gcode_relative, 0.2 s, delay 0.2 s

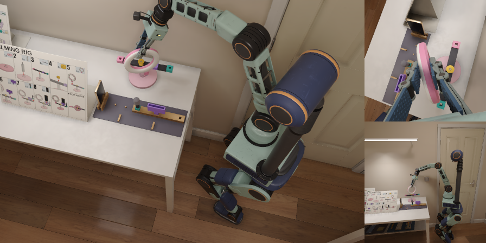R 601 79 296, 29 38 -88, 81 -59 1, 20. Base. Camera -65 740 1511, 25 -37 -89, -81 -59 2

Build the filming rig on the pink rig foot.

G91 G1 X44.4 Y-4.7 Z10.8 A2.3 B-2.0 C-10.2 S8.8
